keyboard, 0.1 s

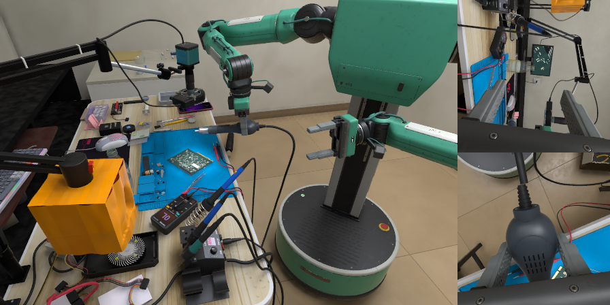R 53 496 866, 12 99 -1, -5 0 -100, 58. L 228 429 658, -97 10 -23, -12 -99 8, 72. Camera 626, 0 57 82, 100 0 0

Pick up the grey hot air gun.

R> d3 s20 e5 x10 L> w1
